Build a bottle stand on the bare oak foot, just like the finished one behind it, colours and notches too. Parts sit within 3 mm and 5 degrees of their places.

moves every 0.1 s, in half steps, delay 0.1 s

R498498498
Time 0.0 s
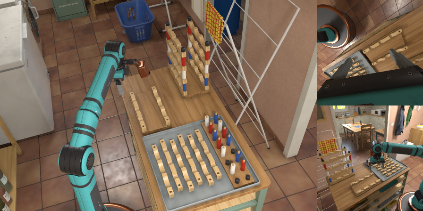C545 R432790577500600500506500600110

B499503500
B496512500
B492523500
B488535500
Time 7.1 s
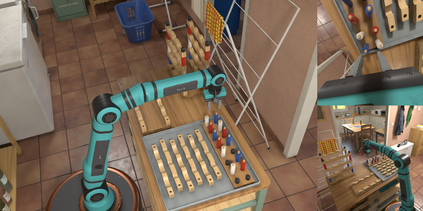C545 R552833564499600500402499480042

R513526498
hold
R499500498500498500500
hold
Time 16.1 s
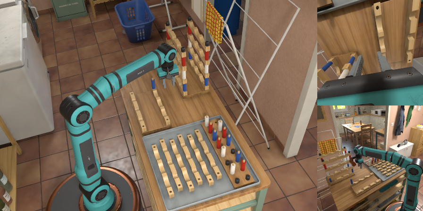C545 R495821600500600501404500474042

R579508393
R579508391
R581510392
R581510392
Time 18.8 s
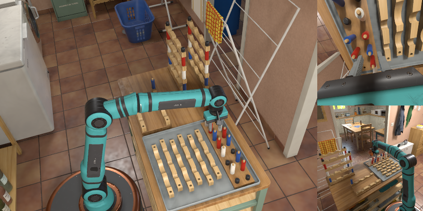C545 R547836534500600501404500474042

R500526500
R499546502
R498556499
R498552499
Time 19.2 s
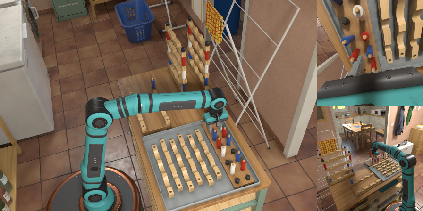C545 R547843534500600500403500475042

R498542499
R498522499
hold
hold
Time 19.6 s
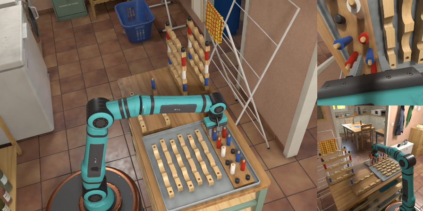C545 R547849534500600500403500475042

R499498498500500500460
R499498498500500500460
R498498499500500500464
hold
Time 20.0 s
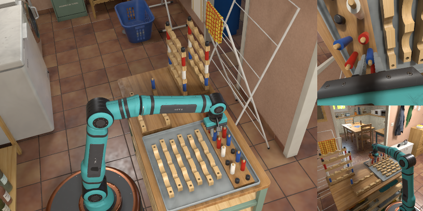C545 R547849534500600500403500475021

R498494499
R498480499
R496462499
R487444503
R473436509
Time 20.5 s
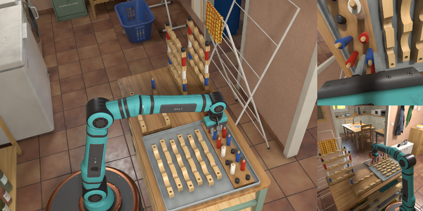C545 R546845534500600500403500475021

R446438523
R420446537
R398458548
R388466555
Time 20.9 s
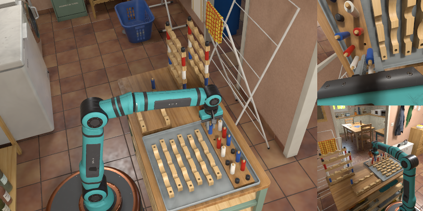C545 R535835540500600500403500475021

R385474559
R384478563
R385482567
R385484569
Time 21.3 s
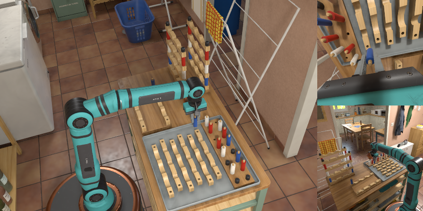C545 R515831551501600499403500474021

R386488571
R388488572
R389488574
R391488577
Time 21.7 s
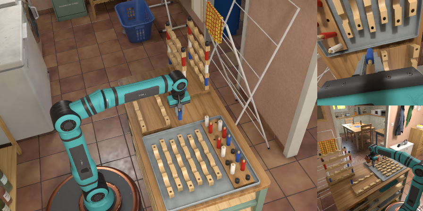C545 R496829564501600499403500475021

R392490581
R395490584
R397490587
R400490588
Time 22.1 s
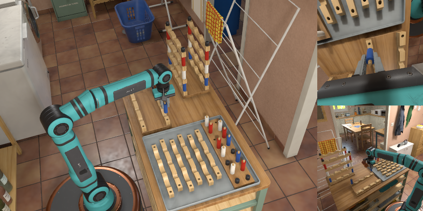C545 R480828576501600499403500475021

R402490590
R403492592
R405494595
R406494597
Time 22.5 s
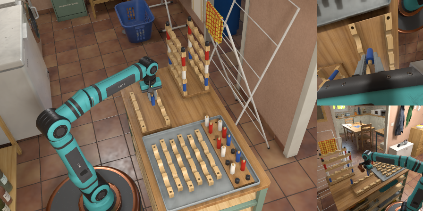C545 R463827592501600499403501475021

R408494600
R409496600
R413500603
R417506602
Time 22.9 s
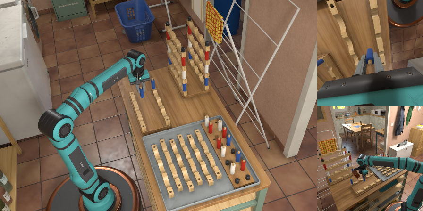C545 R446827611501600499403501474021

R425512596
R434520584
R455526561
R474530537
